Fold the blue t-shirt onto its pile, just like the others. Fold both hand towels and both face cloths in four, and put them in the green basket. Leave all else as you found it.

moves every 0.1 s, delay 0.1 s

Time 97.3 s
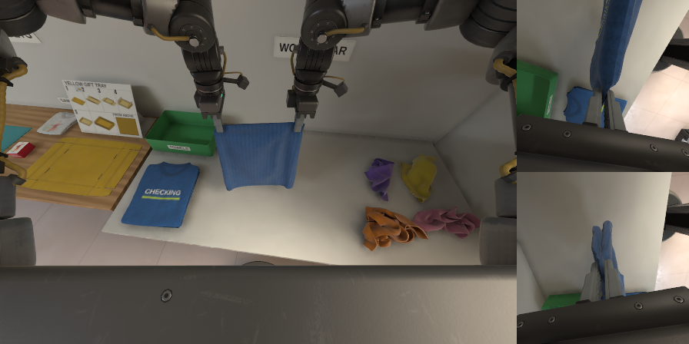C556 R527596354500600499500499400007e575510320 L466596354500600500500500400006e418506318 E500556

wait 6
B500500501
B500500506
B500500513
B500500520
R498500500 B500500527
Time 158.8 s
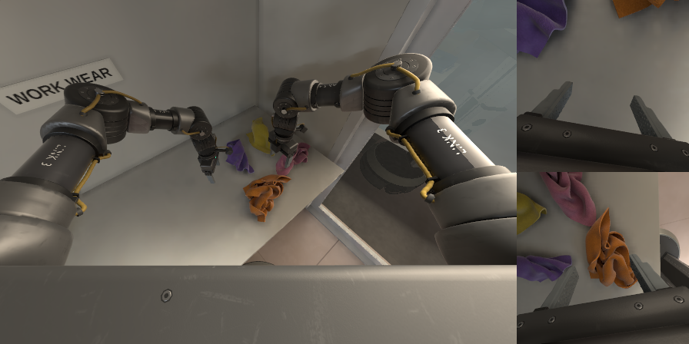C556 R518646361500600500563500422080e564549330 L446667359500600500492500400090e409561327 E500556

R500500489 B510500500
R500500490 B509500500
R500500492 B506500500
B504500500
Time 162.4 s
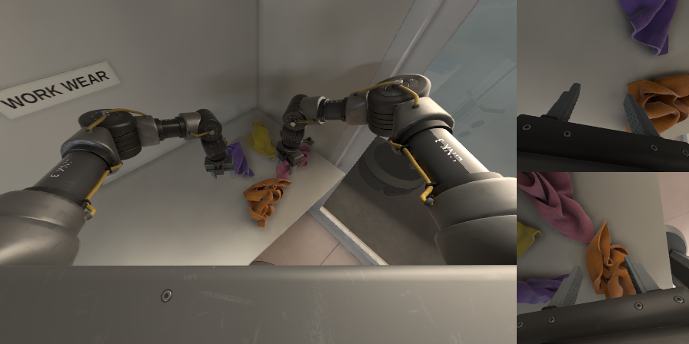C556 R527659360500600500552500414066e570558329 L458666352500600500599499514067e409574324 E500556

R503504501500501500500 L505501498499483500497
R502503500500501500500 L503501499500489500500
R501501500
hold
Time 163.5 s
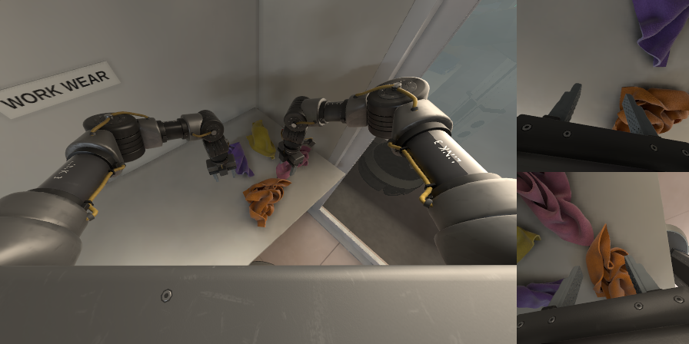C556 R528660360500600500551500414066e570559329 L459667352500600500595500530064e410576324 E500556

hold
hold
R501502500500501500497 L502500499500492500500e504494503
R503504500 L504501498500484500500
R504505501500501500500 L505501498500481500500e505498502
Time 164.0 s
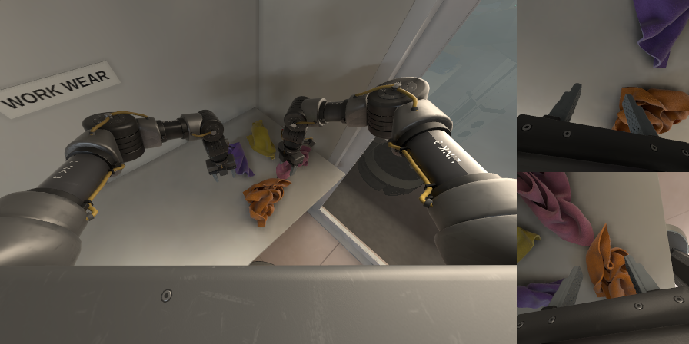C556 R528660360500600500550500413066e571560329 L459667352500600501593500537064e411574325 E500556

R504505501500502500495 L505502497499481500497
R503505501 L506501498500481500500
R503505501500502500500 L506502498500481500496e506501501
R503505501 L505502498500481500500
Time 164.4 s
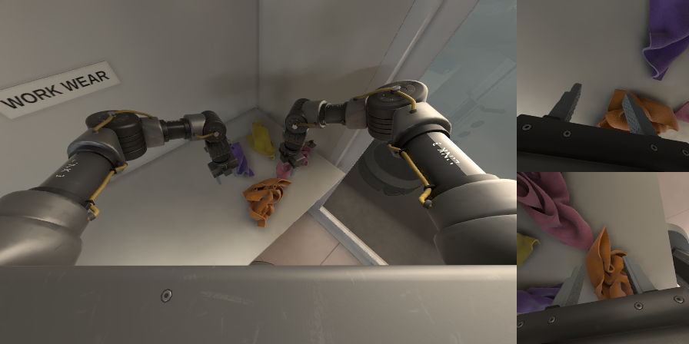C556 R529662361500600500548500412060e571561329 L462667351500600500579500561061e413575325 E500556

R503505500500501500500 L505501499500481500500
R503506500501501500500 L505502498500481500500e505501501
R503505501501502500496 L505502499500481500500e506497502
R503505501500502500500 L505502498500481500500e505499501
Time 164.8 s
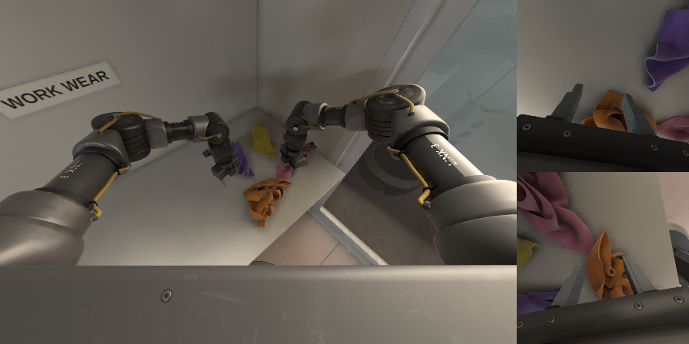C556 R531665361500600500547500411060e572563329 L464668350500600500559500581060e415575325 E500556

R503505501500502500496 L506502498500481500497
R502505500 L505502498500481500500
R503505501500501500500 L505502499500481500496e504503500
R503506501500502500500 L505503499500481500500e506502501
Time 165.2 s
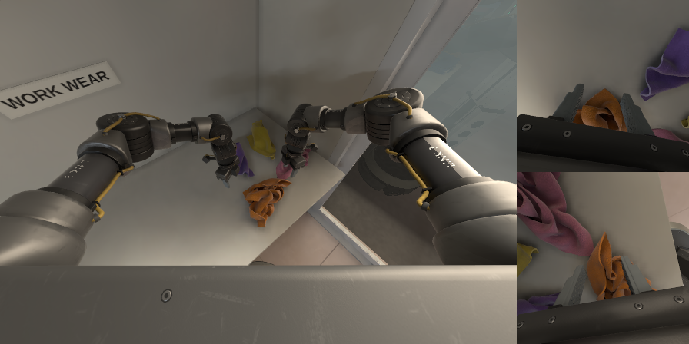C556 R532667362500600500544500410055e572565328 L466669350500600500534500594056e416577325 E500556

R503506500 L506503498500481500500e505503500
R503505500500501500497 L507503498500481500500e506502500
R503505501500501500500 L506504498500481500500e506499501
R502505501500502500500 L505504499500482500500e506501501
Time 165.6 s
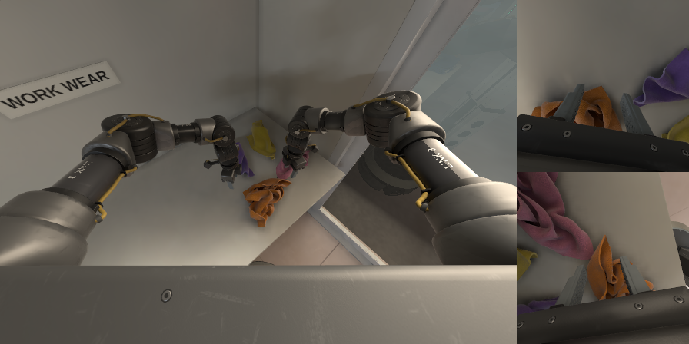C556 R533669362500600500542500409052e572567328 L468671349500600500507500600056e419577325 E500556

R502506501500502500500 L506504499500481500497e505505499
R502505501 L506504499500481500500
R502505501500501500497 L506504499500481500500
R502506500500502500500 L506504499500481500500
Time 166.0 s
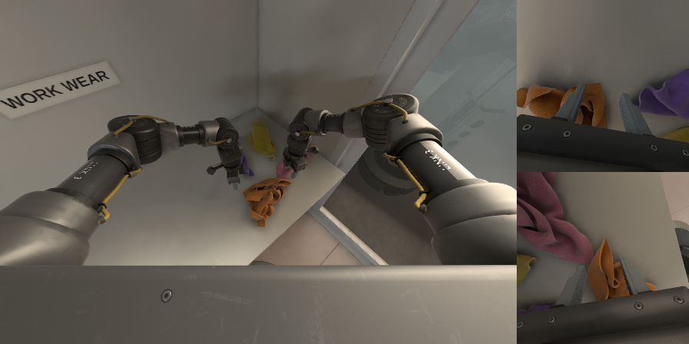C556 R534672362500600500541500409049e572568328 L471672349500600500480500598053e421580325 E500556

R502506500 L506504498500481500500
R503506501500502500500 L506504498500481500500e506502500
R503505501500502500497 L506505499500481500497e508498501
R502506500 L507505499500481500500e508501500
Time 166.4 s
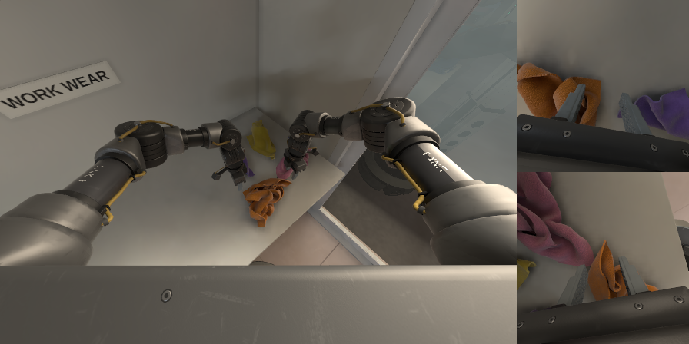C556 R535674363500600500538500407046e572570327 L473674348500600500453500588050e424581325 E500556

R502505500500501500500 L507504499500483500500e505505498
R501504500 L504503499500489500500e503504499
hold
R500500500
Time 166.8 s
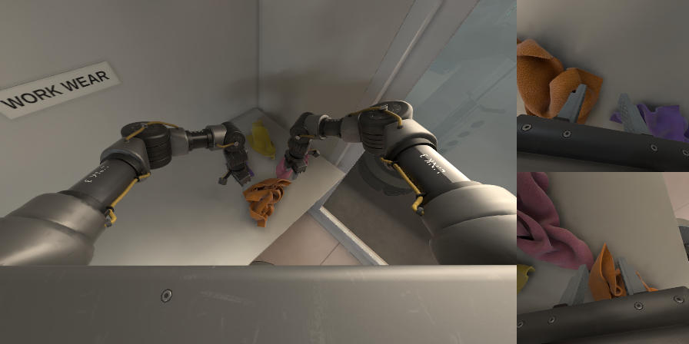C556 R536676363500600500537500407046e571571327 L475676348500600500436500577050e426582324 E500556

hold
hold
hold
R500504499 L502505499500500500497
R500509499500501500496 L505511498500500500495
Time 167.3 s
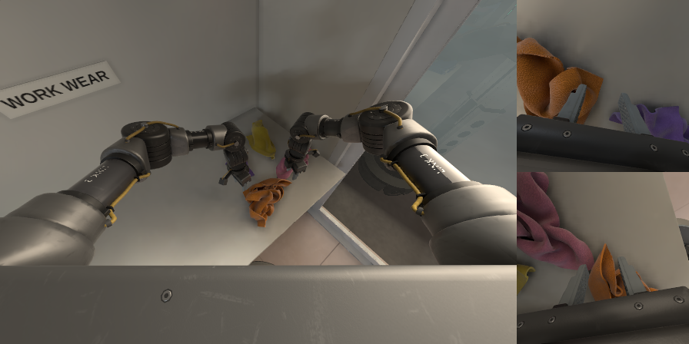C556 R536676363500600500537500407046e571572327 L476676348500600500436500577048e426583324 E500556

R499515499 L508517497
R499518500500501500492 L510520497500500500497
R500519499500502500500 L509521497
R500518499 L508519496
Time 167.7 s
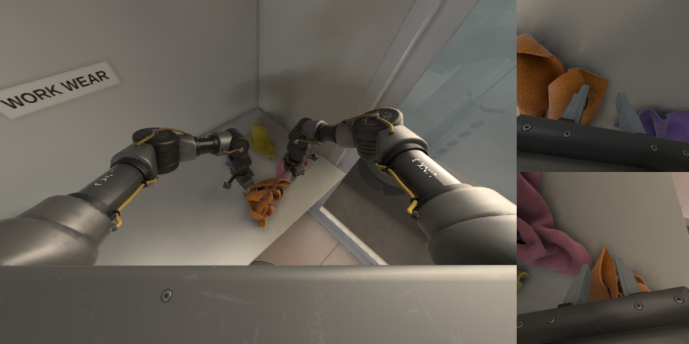C556 R536683363500600499535500406038e568577326 L479684347500600500436500577042e431588322 E500556

R500516499 L506516498
R499514499501501500500 L505515498
R500513499 L503513499
R499512500500500500497 L502511499500500500497
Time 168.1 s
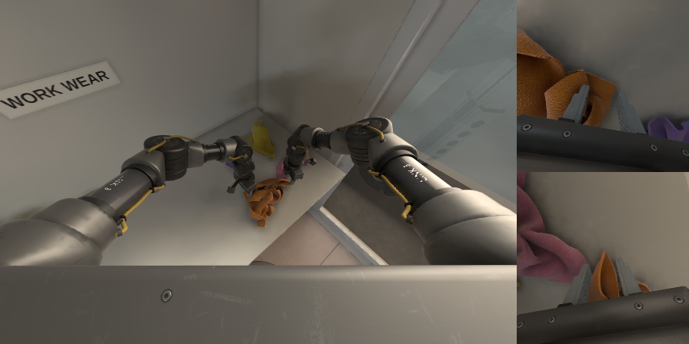C556 R536690362500600500533500406038e566582324 L481691346500600500436500577042e435592320 E500556

R499511500500500500497 L502509500
R499510500 L501508500
R501508500 L500507500
R500506500 L500507500
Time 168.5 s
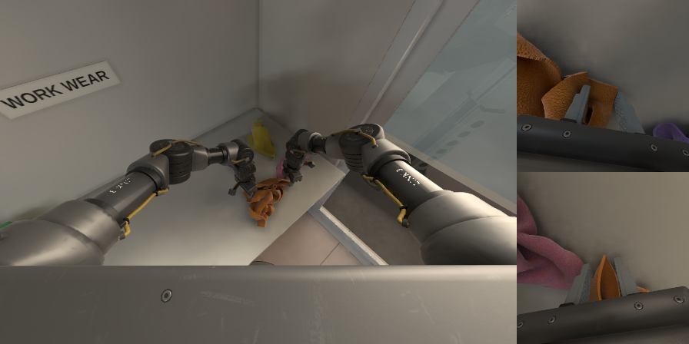C556 R536694362500600500533500406035e563585323 L482694346500600500436500577039e437594319 E500556

R500506499 L500506500
R500506500 L500506500
R500504501 L500507499
R499502501
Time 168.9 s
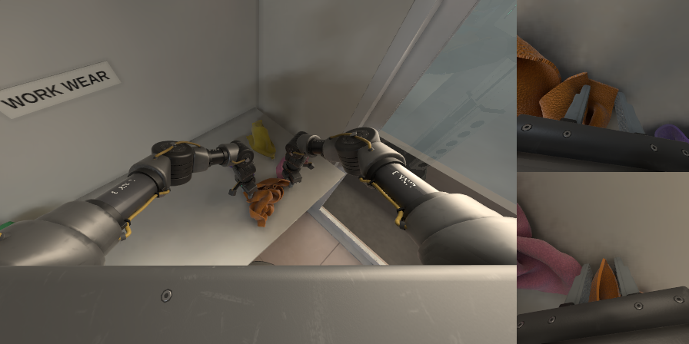C556 R535696363500600500533500406035e562587323 L482695347500600500436501577039e438594319 E500556

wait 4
L499506500
hold
R501500502
hold
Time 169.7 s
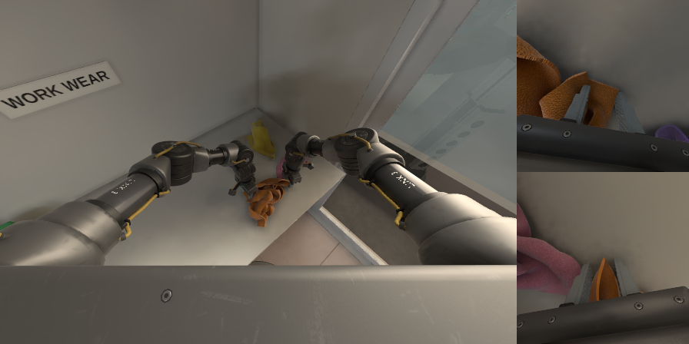C556 R535696363500600500533500406035e562587323 L482695347501600499437501577039e438594319 E500556

hold
hold
R499501500500500500497 L499506499501500501494
hold
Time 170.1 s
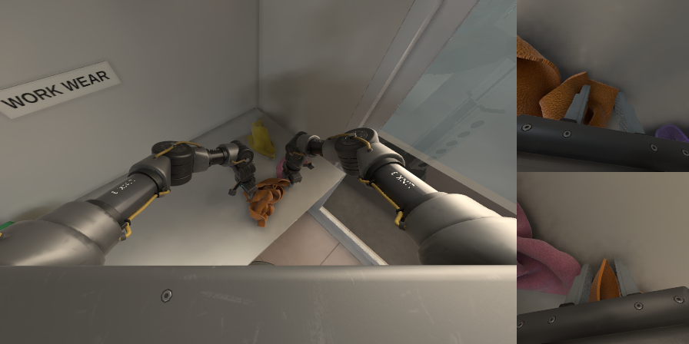C556 R536696363500600500533500406032e562587323 L482695347501600499437501577039e438594319 E500556

R500500501
hold
R500500501500500500494 L498506501501500501495
hold
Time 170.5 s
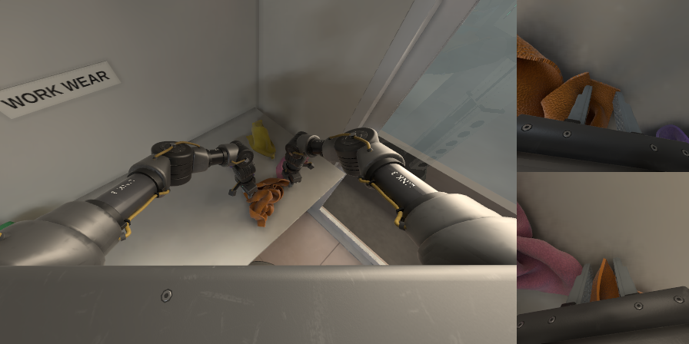C556 R535696363500600500533500406026e562587323 L482695346501600499437501577029e437594319 E500556

R500501501 L498506501
hold
R500501501499500500496 L498506501501499502495
hold
L497506501501500501500
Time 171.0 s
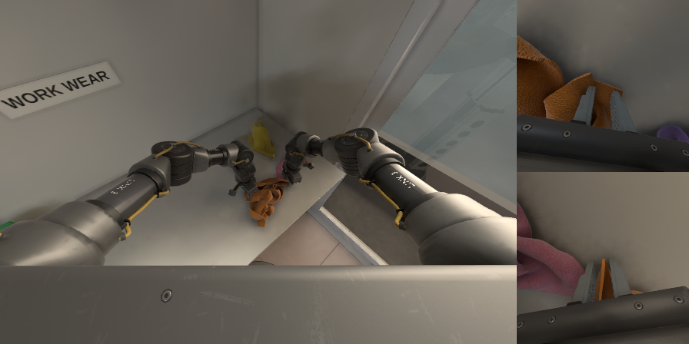C556 R536696363500600500533500406022e561587323 L482695346501600499436501577024e438594319 E500556

hold
R499501501500500500496 L498506501501500501494
hold
hold
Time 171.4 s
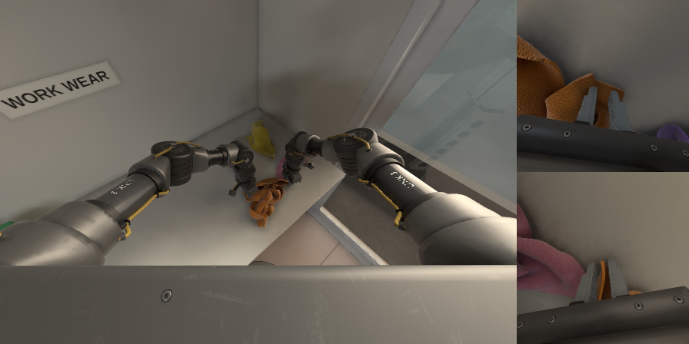C556 R535696363500600500533500406018e561588323 L482695346501600499437501578019e437594319 E500556

hold
R500501501500500500495 L497506501501499501495
hold
R500500501
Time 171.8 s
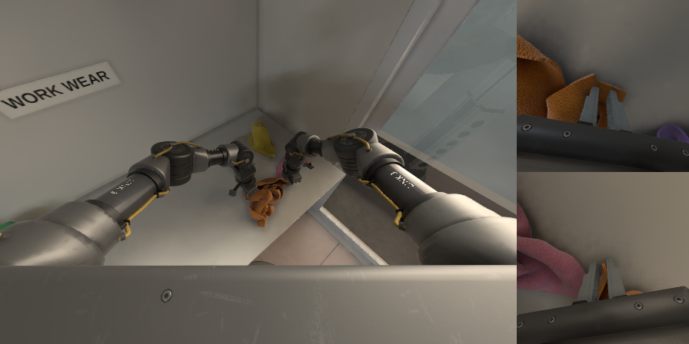C556 R535696363500600500533500406013e561588323 L482695346502600500436501577014e437595319 E500556

hold
R500500501500500500497 L497506501500500502495
R500501501500500500497
hold
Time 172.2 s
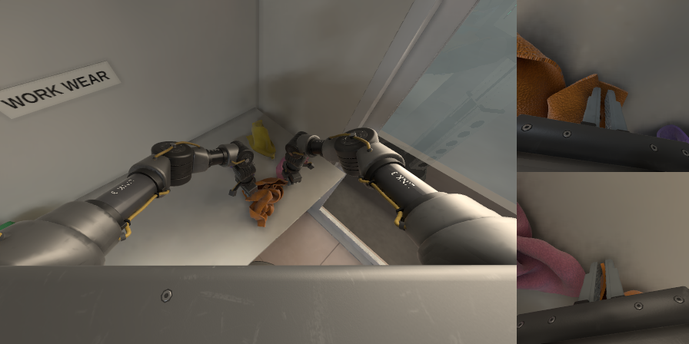C556 R535696363500600500533500406010e562587323 L482695346501600499437501577009e438594319 E500556

L497506501501500501500
R500501501500500499495 L497506501501500501495
R500501501500500499495
hold
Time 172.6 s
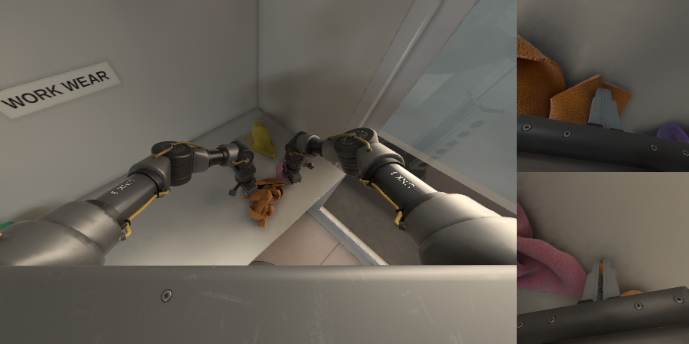C556 R536696363500600500533500406004e561587323 L482695346501600500437501577000e438595319 E500556

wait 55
R499501501
hold
hold
hold
L497504501500500501507
L497502501500500501516
L498502501
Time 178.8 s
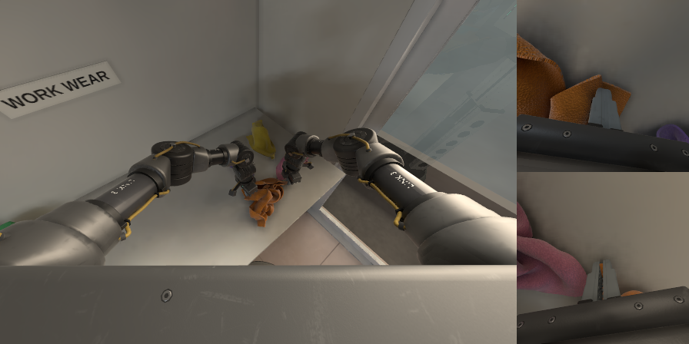C556 R535696363500600500533500406004e561587323 L482695346501600500437501577004e437594319 E500556

L499502500
R500501500
L500502499500500500513
hold
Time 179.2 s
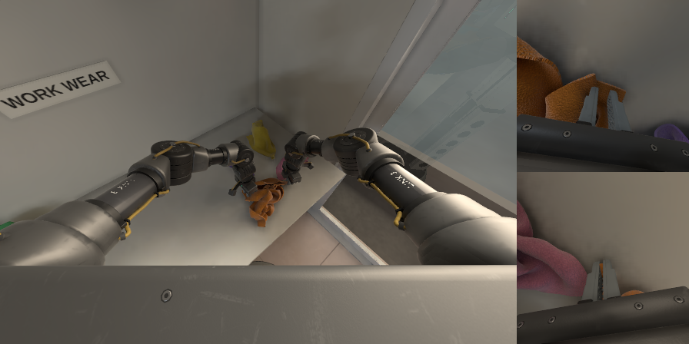C556 R535696363500600500533500406004e561587323 L482695346500600500437500577029e437594319 E500556

L500502498
hold
L501502499500500501513
hold
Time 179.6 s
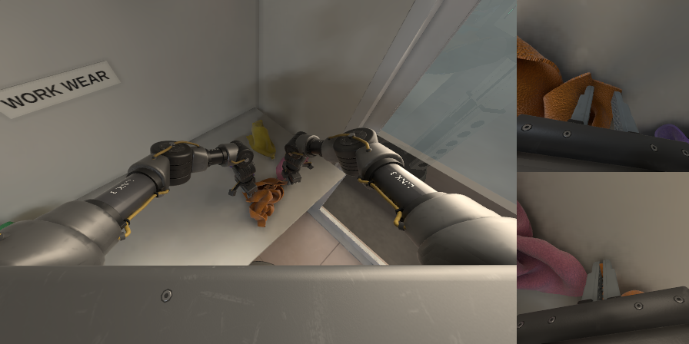C556 R535696363500600500533500406004e561587323 L482695346500600500437500577041e438594319 E500556

L501502499
hold
L500502499501500500513
hold
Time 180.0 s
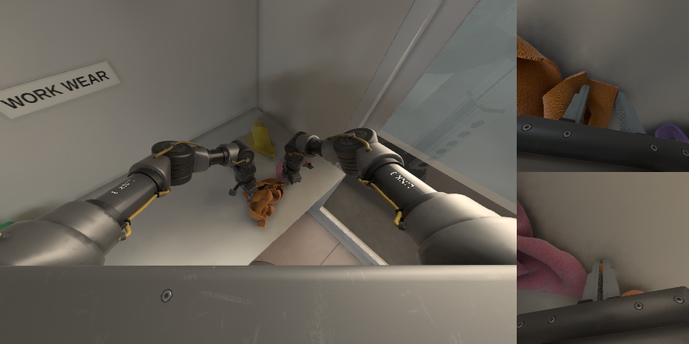C556 R535696363500600500533500406004e561587323 L482695346500600500437500577054e438594319 E500556

L500503498500500500500
hold
L500502499
L499500499
L498497500500500501494
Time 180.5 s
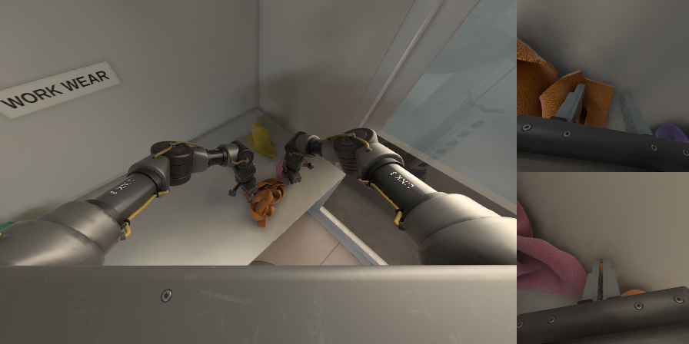C556 R535696363500600500533500406004e561587323 L482695346501600500436500577054e437594319 E500556

L497492501
L495487502500500500490
L494483503
L494482504
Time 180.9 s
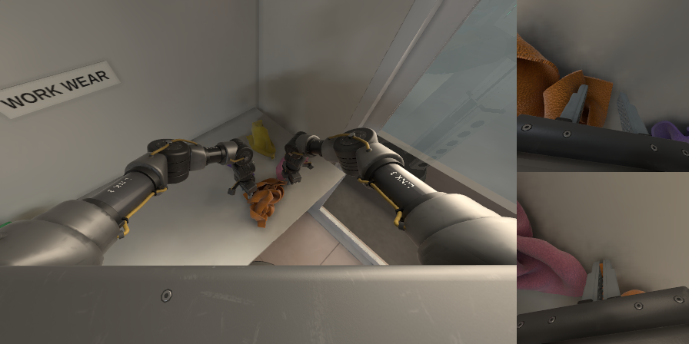C556 R535696363500600500533500406004e561587322 L481691346500600500436500577045e433592321 E500556

L496488503
hold
hold
hold
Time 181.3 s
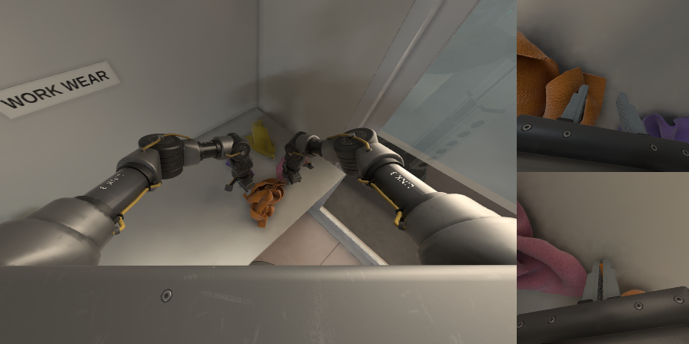C556 R535696363500600500533500406004e561587322 L479687347500600500436500577045e432590321 E500556

L500505499500500500493
L499509499500500500488
L499511499e504503498
L500511500500500500487
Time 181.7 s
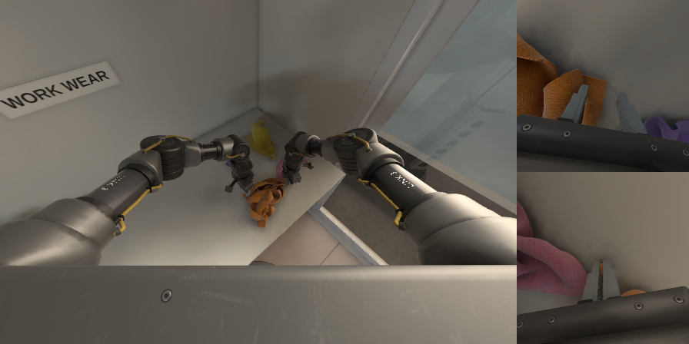C556 R535696363500600500533500406004e561588322 L479690347500600500436500577045e433591321 E500556

L500510499
L500509499
L501507499
L501506499
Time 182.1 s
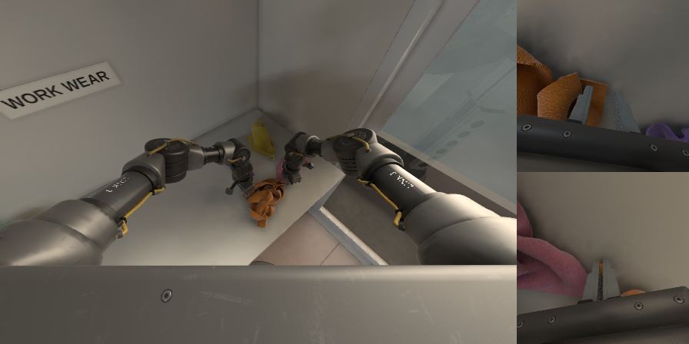C556 R535697363500600500533500406004e561588322 L479694347500600500436500577032e435593320 E500556

L502504498
L503502497
L504501496
L504501495
